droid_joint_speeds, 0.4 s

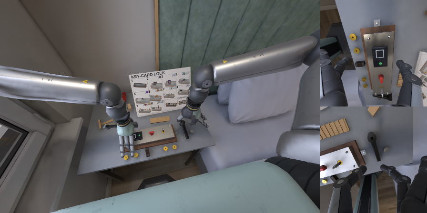R joints 118 46 -126 130 -66 5 -88, 405 -227 134, -1 -1 -100, -21 -98 1, 32, tips 0 -26 145, 23 103 129, 0 24 147, -23 102 129. L joints 106 24 -114 124 -67 4 -3, 401 87 113, -1 -1 -100, 99 -17 -1, 113, tips 0 66 146, 23 -102 129, 0 -64 147, -23 -101 131. Torso joints 650. Base. Camera 130 -17 657, 63 -13 -77, -20 -98 0

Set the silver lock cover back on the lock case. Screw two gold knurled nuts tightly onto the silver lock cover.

[-0.25, -0.51, 0.12, 0.22, 0.14, -0.27, 0.71, 0.74, 0.000, 0.000, 0.000, 0.000, 0.000, 0.000, 0.000, 0.000, 0.000, 0.000, 0.000, 0.000, 0.07, 0.25, -0.21, 0.45, 0.08, -0.22, -1.64, 0.32, 0.000, -0.019, -0.002, 0.000, 0.000, 0.000, 0.000, 0.034, 0.000, 0.000, 0.000, 0.000, 0.000, 0.000, 0.000, 0.000]
